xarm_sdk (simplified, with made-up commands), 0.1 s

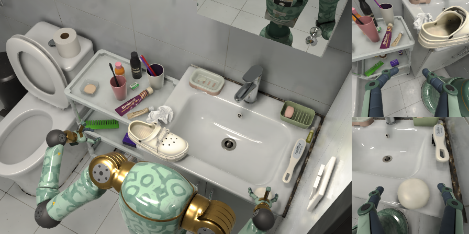R 302 -249 872, 76 20 -62, 24 -97 -1, 81, tips 0 -46 96, 0 46 97. L 214 388 898, 71 -29 -64, -37 -93 1, 35, tips 0 23 97, 0 -23 97. Camera -306 -256 2164, 48 27 -83, 47 -88 -2
right.set_servo_cartesian([302.0, -249.5, 871.6, -179.5, -51.9, 13.7])
right.set_gripper_position(830)
right.move_thumb(0.0, -46.4, 96.3)
right.move_index(0.0, 45.7, 96.9)
left.set_servo_cartesian([214.0, 388.2, 897.7, 179.4, -49.9, -21.5])
left.set_gripper_position(359)
left.move_thumb(0.0, 23.5, 96.7)
left.move_index(0.0, -22.6, 96.8)

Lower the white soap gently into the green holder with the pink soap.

right.set_servo_cartesian([295.6, -255.3, 870.4, -179.5, -52.0, 13.6])
right.set_gripper_position(828)
right.move_thumb(0.0, -46.1, 96.1)
right.move_index(0.0, 45.4, 97.1)
left.set_servo_cartesian([214.1, 388.3, 897.7, 179.4, -49.9, -21.5])
left.set_gripper_position(365)
left.move_thumb(0.0, 23.7, 96.7)
left.move_index(0.0, -23.2, 96.8)
